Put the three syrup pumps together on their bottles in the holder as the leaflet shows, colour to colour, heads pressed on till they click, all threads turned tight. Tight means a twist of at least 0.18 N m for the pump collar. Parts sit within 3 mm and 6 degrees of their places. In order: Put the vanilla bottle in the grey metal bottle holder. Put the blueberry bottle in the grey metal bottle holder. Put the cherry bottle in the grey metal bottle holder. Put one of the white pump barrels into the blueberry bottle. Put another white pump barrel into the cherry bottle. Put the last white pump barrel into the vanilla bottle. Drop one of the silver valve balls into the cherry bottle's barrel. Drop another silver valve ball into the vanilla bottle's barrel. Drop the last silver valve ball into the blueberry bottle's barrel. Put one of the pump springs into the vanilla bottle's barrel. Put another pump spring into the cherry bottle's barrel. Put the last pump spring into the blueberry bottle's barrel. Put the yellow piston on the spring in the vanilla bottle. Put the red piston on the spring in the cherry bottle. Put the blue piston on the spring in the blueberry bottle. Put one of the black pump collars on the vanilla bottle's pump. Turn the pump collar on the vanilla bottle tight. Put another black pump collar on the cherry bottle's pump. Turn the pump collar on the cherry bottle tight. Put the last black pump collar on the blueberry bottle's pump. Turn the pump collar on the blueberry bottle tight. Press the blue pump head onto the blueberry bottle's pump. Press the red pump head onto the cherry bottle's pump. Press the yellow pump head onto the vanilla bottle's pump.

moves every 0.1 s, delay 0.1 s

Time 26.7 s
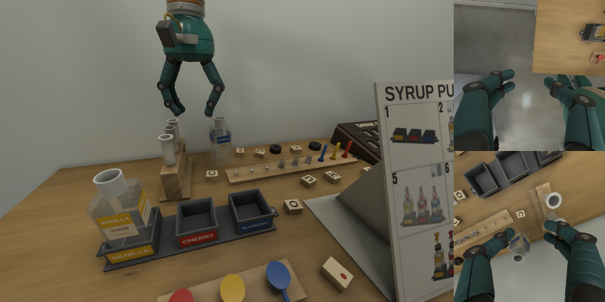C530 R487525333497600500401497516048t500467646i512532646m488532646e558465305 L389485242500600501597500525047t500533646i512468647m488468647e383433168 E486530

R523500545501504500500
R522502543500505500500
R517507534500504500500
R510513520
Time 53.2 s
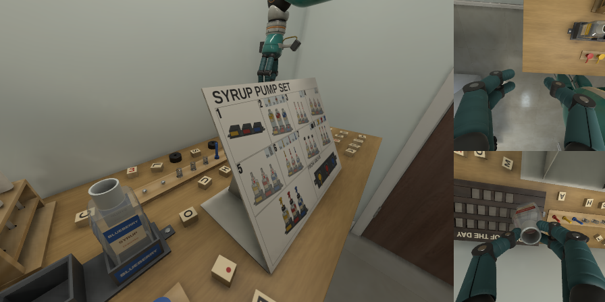C529 R546519395498600497438496421022t500480645i512519646m488520647e581462331 L395485187500600500574500568047t500533646i512468647m488468647e425434118 E458529

E621503
E622503
E605503
E574502
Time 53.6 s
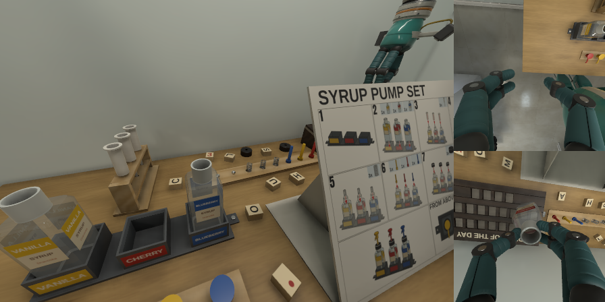C529 R619518356497600498409496459022t500480645i512519646m488520647e621462282 L389485241500600501597500526047t500533646i512468647m488468647e384434167 E485529

hold
hold
hold
hold
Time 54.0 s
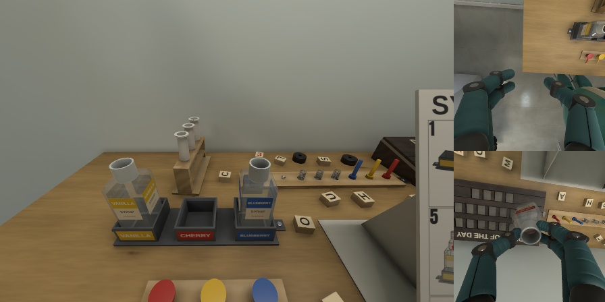C530 R648518323496600499402496483022t500480645i512519646m488520647e631462251 L396485269500600501600500501047t500533646i512468647m488468647e372434198 E500530

hold
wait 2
R492498498
R482496497500501500500
R470494495500502500500
